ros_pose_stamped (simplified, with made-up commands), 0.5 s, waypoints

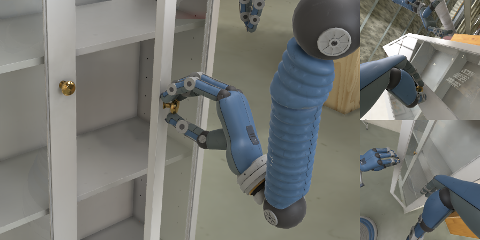R 422 -323 1180, -21 0 -98, 98 0 -21, 154, tips 26 -17 196, 37 167 198, 7 168 200, -22 168 194. L 679 -53 1050, 87 -49 -10, 9 34 -93, 23, tips 27 -48 198, 37 -96 199, 7 -98 199, -22 -95 194. Camera 706 1099 1618, -3 -89 -46, -100 -1 7
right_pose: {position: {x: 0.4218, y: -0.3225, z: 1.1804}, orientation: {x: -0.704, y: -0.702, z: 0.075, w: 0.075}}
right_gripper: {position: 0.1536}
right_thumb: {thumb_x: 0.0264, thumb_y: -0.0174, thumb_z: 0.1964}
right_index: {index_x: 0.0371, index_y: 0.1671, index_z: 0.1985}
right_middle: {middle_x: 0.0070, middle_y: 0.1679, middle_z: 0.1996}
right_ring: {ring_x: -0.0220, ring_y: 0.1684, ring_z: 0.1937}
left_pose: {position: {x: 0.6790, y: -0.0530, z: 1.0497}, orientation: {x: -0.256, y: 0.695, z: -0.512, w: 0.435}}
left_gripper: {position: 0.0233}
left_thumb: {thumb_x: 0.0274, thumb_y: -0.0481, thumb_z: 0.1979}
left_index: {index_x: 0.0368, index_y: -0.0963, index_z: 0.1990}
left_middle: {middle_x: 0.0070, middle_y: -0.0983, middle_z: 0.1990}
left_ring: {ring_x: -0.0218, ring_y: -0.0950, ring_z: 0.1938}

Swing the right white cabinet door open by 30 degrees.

right_pose: {position: {x: 0.4216, y: -0.3224, z: 1.1806}, orientation: {x: -0.704, y: -0.702, z: 0.075, w: 0.074}}
right_thumb: {thumb_x: 0.0263, thumb_y: -0.0173, thumb_z: 0.1964}
left_pose: {position: {x: 0.6745, y: -0.0521, z: 1.0523}, orientation: {x: -0.255, y: 0.692, z: -0.516, w: 0.436}}
left_gripper: {position: 0.0088}
left_thumb: {thumb_x: 0.0286, thumb_y: -0.0724, thumb_z: 0.1908}
left_index: {index_x: 0.0362, index_y: -0.0858, index_z: 0.1954}
left_middle: {middle_x: 0.0074, middle_y: -0.0934, middle_z: 0.1973}
left_ring: {ring_x: -0.0218, ring_y: -0.0952, ring_z: 0.1938}
